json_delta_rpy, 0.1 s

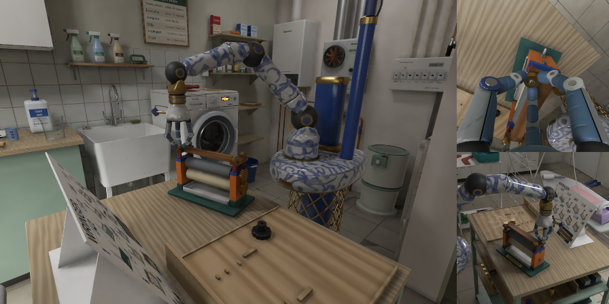R 533 -232 196, 0 -1 -100, -100 -5 0, 18, tips 0 -18 147, 14 9 146, -15 8 147. Base. Camera 1005 517 444, -66 -69 -30, -72 69 1

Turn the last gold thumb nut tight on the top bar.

{"arm": {"rotation": {"roll": 0.0, "pitch": 0.0, "yaw": 0.2}, "grip": 0.03, "thumb": {"thumb_x": 0.0, "thumb_y": -4.7, "thumb_z": 1.9}, "index": {"index_x": 2.6, "index_y": 2.0, "index_z": 1.6}, "middle": {"middle_x": -2.8, "middle_y": 4.0, "middle_z": 2.6}}}
